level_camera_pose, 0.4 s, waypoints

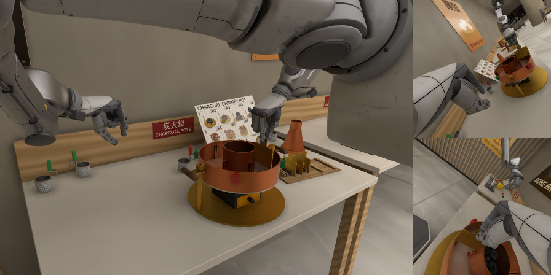R 191 312 866, -7 100 -5, -83 -9 -55, 0, tips 17 43 133, 18 55 135, 7 48 68, -11 47 60. L -220 259 711, 21 91 37, -45 42 -78, 8, tips 16 -33 134, 17 -67 136, 7 -47 80, -11 -43 71. Base. Camera 577, 1 34 94, 100 -3 0
R548578466493600495417491445000t500500500i500500500m500500500r500500500 L445565428521591537455542422008t500500500i500500500m500500500r500500500 B500500500

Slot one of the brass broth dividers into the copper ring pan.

R547578467t505536480i508463476 L445565428521591537455542422007
